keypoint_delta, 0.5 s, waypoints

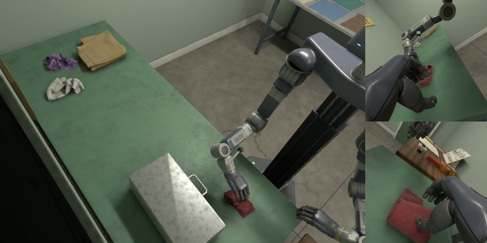R 381 1169 456, 19 95 -27, 56 -33 -77, 44, tips 15 17 124, 21 76 126, 4 77 126, -13 77 121, -28 78 109. L 647 1118 343, -34 88 33, 63 47 -62, 45, tips 15 -17 124, 21 -77 125, 4 -77 125, -13 -77 121, -28 -79 109. Base. Camera 2041, 8 80 59, 100 -10 0

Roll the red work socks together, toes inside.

R478506534515497479515478476t500497500i500503500m500503500r500503500l500503501 L500500500497498502503503497t500500500i500500500m500500500r500500500l500500500 B500500500
